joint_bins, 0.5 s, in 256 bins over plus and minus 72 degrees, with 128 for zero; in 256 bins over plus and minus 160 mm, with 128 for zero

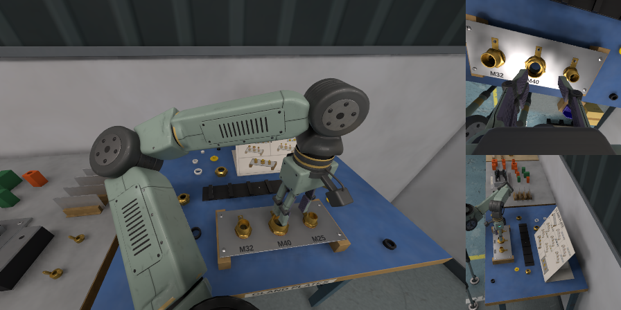R joints -33 111 53 127 50 103 62, 448 -181 1003, 0 0 -100, 21 -98 0, 54. Torso joints 577. Base. Camera 243 -11 1323, 81 -11 -58, -13 -99 0

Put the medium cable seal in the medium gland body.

164 134 145 113 137 121 120 114 128 128 128 128
